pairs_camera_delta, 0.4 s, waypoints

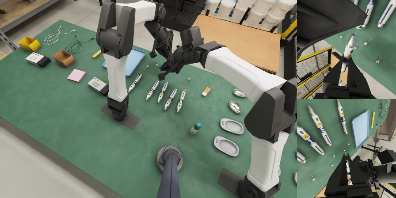R 62 -145 655, -46 -9 88, -63 -67 -39, 8. L 106 -211 710, 62 49 62, -71 1 70, 17. Camera 629, 0 -50 -86

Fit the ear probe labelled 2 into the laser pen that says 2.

R: position x=+2 y=+3 z=+1 rotation rx=-0.6 ry=+0.3 rz=-0.2 grip=-8 | L: rotation rx=-0.2 ry=-0.1 rz=+0.0 grip=-10
